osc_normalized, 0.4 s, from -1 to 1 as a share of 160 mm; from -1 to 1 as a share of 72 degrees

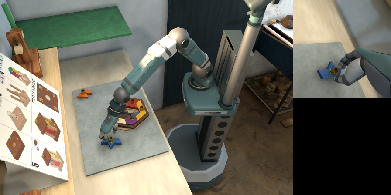R 557 356 85, 1 -16 -99, 70 70 -10, 30, tips 15 24 124, 23 69 125, 6 70 125. Base. Camera 377 1042 1058, 0 -69 -72, -100 1 -1

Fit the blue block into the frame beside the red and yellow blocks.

[0.011, -0.013, -0.007, 0.093, -0.001, -0.125, 0.37, 0.000, 0.000, 0.000, 0.000, 0.000, 0.000, 0.000, 0.000, 0.000, 0.000, 0.000, 0.000]
